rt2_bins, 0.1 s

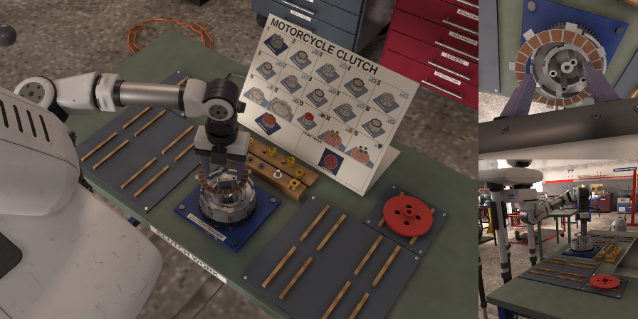R 606 17 108, 1 1 -100, 46 -89 0, 67. Base. Camera 34 -474 1026, 51 40 -76, 62 -79 0

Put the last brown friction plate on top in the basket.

0 127 124 128 126 129 127 93 128 128 128
